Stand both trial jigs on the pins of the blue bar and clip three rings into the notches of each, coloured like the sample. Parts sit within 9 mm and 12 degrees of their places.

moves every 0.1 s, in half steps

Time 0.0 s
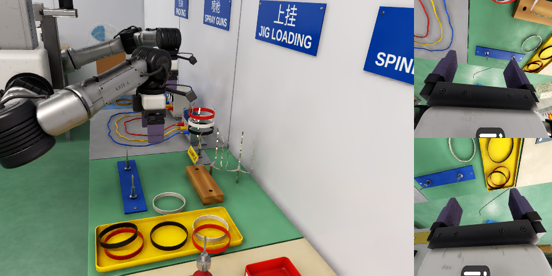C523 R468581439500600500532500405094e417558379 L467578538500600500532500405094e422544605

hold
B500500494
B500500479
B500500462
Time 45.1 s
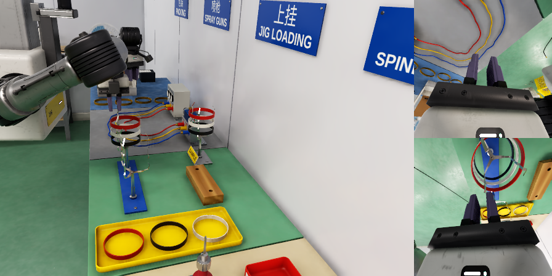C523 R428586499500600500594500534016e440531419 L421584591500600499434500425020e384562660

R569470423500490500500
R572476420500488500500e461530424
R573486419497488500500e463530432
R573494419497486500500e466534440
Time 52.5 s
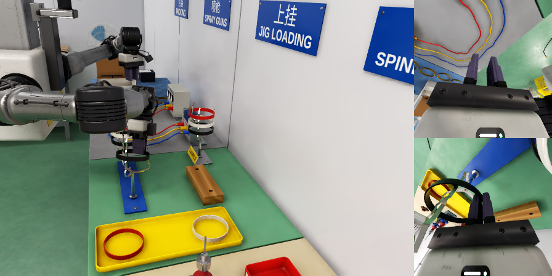C523 R450618480495597475519526595005e446555412 L421584591500600499434500425020e384562660

R495512478
R496504483507500499500
R498500491517500496500
R500500503525500495500
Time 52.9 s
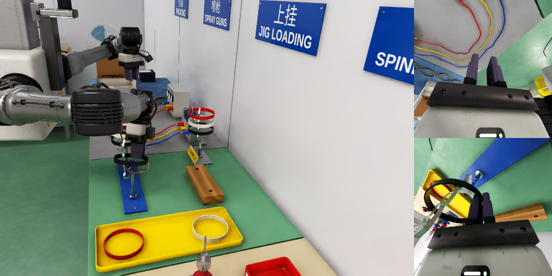C523 R449619477495597478519523595005e443556408 L421584591500600499434500425020e384562660

R503500513527500496500
R503502513529500494500
R501504504526500494511
R499504498516500497500
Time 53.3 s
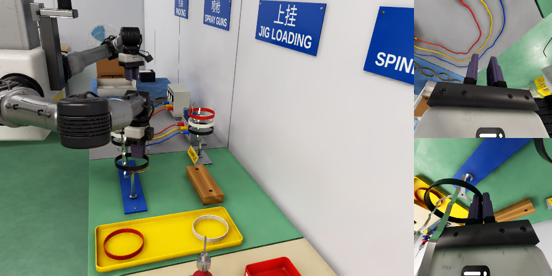C523 R449620479499600495520505598005e438560400 L421584591500600499434500425020e384562660

R500502497506500498500
R501500502
hold
hold
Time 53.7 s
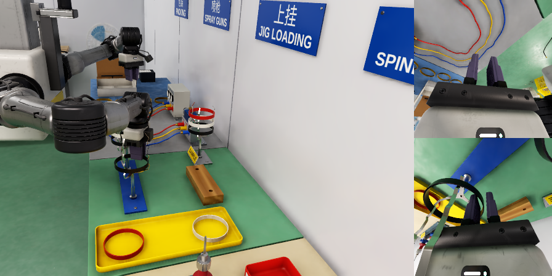C523 R449620479500600500520500598016e437561399 L421584591500600499434500425020e384562660

hold
hold
R500500500
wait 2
R500466500
R500428500
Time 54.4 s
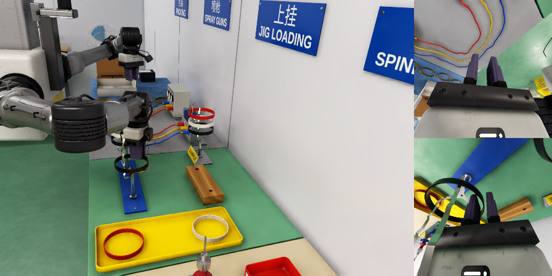C523 R449618479500600500520500598016e437559399 L421584591500600499434500425020e384562660

R502404499e486452496
R502398499e485446497
R507398496e484450500
R520408489498496501500e485460497
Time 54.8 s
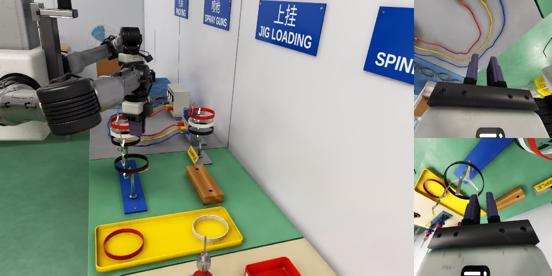C523 R450599478500600500520500598016e434549398 L421584591500600499434500425020e384562660

R548434471498492501500
R574466455500488500500
R585500446500484500500
R585526446500482500500
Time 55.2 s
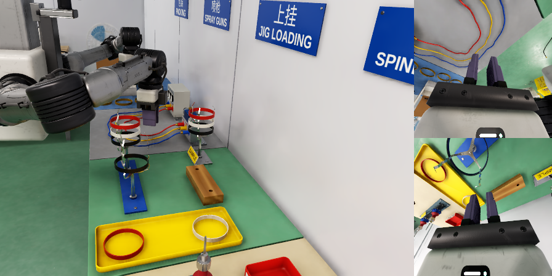C523 R461587471500600500513500599016e431549395 L421584591500600499434500425020e384562660

R582548448500482500500
R579560451499482498500e503528495
R574568455499480498500e506528498
R570574459499478498500e508532501
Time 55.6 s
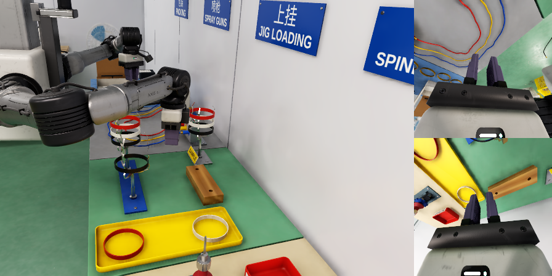C523 R481598460499600500497500600016e432555394 L421584591500600499434500425020e384562660

R564582461499480498500e511534504
R561586463499480498500
R559588465502480499500
R555592466502480499500
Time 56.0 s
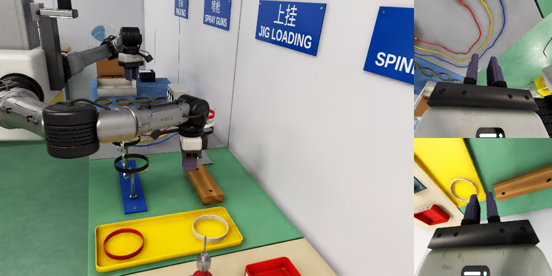C523 R494616452499600500482500598016e435563396 L421584591500600499434500425020e384562660

R552594468499482498500
R547594472499484498500e519534520
R541588474499486498500
R532574479499490498500
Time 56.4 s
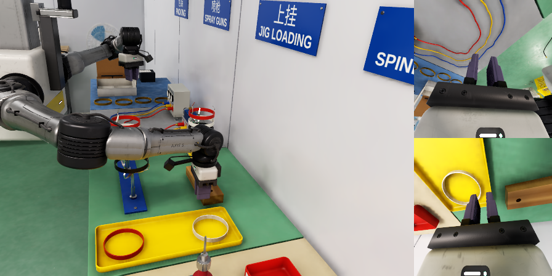C523 R504635445499600500470500596016e439571400 L421584591500600499434500425020e384562660

R517546489
R506518498
hold
hold
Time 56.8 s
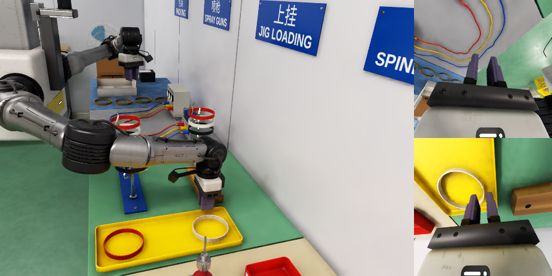C523 R506640444500600500469500595016e440573401 L421584591500600499434500425020e384562660

R500524500
R500546500
R498554501
R500544500502498499484
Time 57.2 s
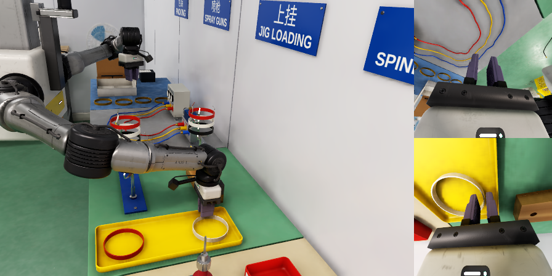C523 R506648444500600500469500595016e441577402 L421584591500600499434500425020e384562660

R500526500
R500512500
hold
hold
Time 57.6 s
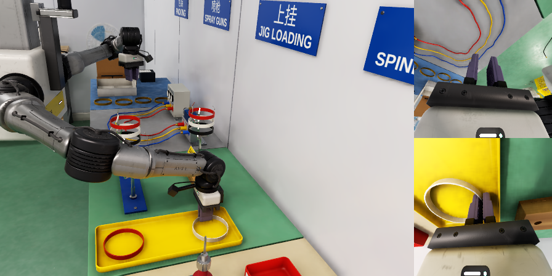C523 R506652444500600500468500595006e441579403 L421584591500600499434500425020e384562660

hold
hold
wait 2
R498464501500502500500
R494428502e495460488
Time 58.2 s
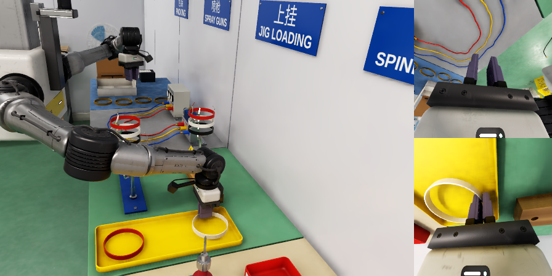C523 R506649444500600500468500595005e441578402 L421584591500600499434500425020e384562660

R488406507500506500500
R479404512498512501500
R471404518498514501500
R467406519501514502500
